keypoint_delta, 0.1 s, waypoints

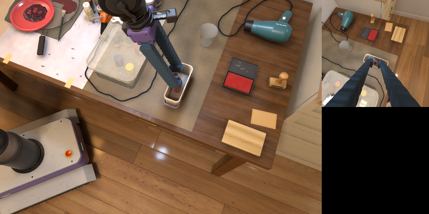R 35 747 418, 30 95 5, -14 10 -99, 26. Camera 875, -2 93 37, 100 2 0

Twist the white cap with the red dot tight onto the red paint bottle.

R501512500496503477503498525
